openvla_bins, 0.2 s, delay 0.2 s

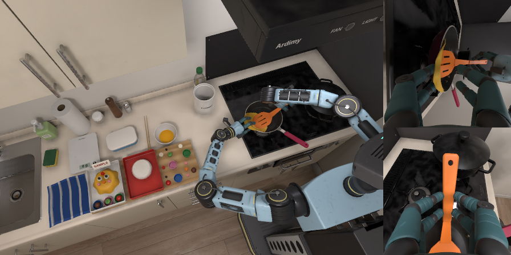R 507 -135 1205, 69 6 72, 41 78 -46, 15, tips 19 -13 130, 19 18 131, -19 15 130, -19 -14 130. L 314 -20 1236, 81 -32 49, 23 -59 -77, 34, tips 19 25 131, 19 -25 131, -19 -25 131, -19 25 131. Base. Camera 2061, -5 -45 -89

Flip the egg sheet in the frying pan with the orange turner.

128 128 128 128 128 128 1 128 128 128 128 128 128 128 128 128 128 128 128 126 128 130 128 128 128 43 128 125 128 128 130 128 128 130 128 128 126 128 128 128 128
